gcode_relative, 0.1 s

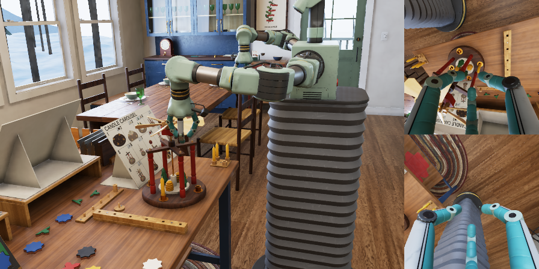R 388 -350 356, 0 0 -100, -90 -43 0, 44, tips 0 -30 146, 26 15 147, -26 15 147. L 417 497 302, 9 -27 -96, -25 93 -28, 30, tips 0 23 147, 20 -11 146, -20 -11 147. Base. Camera -22 1588 672, 31 -90 -30, -95 -31 -3

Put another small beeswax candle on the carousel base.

T1 G91 G1 X0.0 Y0.0 Z0.0 A0.0 B0.0 C0.0 S44.0
T2 G91 G1 X-15.2 Y-9.0 Z9.6 A2.6 B0.9 C0.0 S30.5
